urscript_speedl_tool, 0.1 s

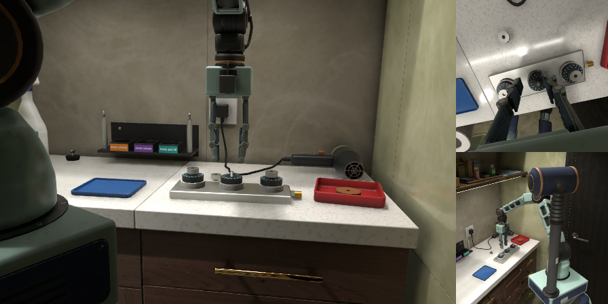R 5 154 807, 1 100 0, 99 -1 -11, 43. Base. Camera 1107, 0 19 98, 100 -2 0

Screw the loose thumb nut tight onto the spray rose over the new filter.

speedl(in_tool([0.064, -0.018, -0.004, -0.01, 0.00, -0.79]), a=5)
rq_move(175)
set_base([0.000, 0.000, 0.00])
